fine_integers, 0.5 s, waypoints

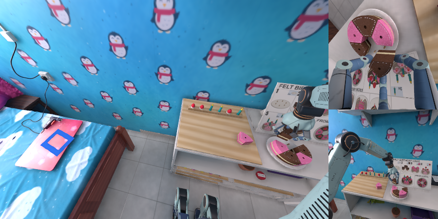R 454 -329 113, 2 -35 -94, 87 48 -15, 55, tips 0 -35 146, 31 18 146, -31 18 146. Base. Camera 58 226 615, 63 14 -77, 21 -98 0
45350,-32923,11348,14499,25252,-4352,5509,0,-3537,14619,3078,1783,14609,-3083,1799,14619,0,0,0

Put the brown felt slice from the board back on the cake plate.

45162,-34154,10936,14921,24967,-4501,3938,0,-3305,14569,2816,1555,14527,-2769,1494,14517,-6,18,-1
